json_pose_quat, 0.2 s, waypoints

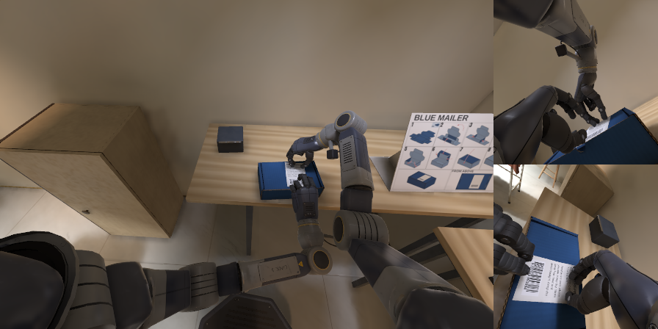R 613 -107 85, 0 -2 -100, 23 97 -2, 21, tips 16 30 124, 24 66 126, 6 64 126, -10 40 66, -21 39 60. L 502 -114 106, 88 17 -44, -43 -8 -90, 26, tips 15 -25 124, 24 -67 125, 7 -67 125, -10 -41 66, -21 -39 60. Base. Camera 107 12 630, 65 11 -75, 16 -99 0
{"right": {"position": [0.613, -0.107, 0.085], "rotation": [0.003, 0.117, 0.993, -0.011], "gripper": 0.021, "thumb": [0.016, 0.030, 0.124], "index": [0.024, 0.066, 0.126], "middle": [0.006, 0.064, 0.126], "ring": [-0.010, 0.040, 0.066], "little": [-0.021, 0.039, 0.060]}, "left": {"position": [0.502, -0.114, 0.106], "rotation": [0.408, -0.654, 0.540, -0.338], "gripper": 0.026, "thumb": [0.015, -0.025, 0.124], "index": [0.024, -0.067, 0.125], "middle": [0.007, -0.067, 0.125], "ring": [-0.010, -0.041, 0.066], "little": [-0.021, -0.039, 0.060]}, "base": [0.000, 0.000, 0.000]}

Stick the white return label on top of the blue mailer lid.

{"right": {"position": [0.613, -0.108, 0.076], "rotation": [-0.001, 0.117, 0.993, -0.018], "gripper": 0.025, "thumb": [0.015, 0.029, 0.124], "index": [0.024, 0.071, 0.127], "middle": [0.006, 0.067, 0.127], "ring": [-0.010, 0.041, 0.066], "little": [-0.021, 0.039, 0.059]}, "left": {"position": [0.493, -0.112, 0.108], "rotation": [0.407, -0.655, 0.540, -0.336], "gripper": 0.028, "thumb": [0.015, -0.025, 0.123], "middle": [0.007, -0.068, 0.125]}}
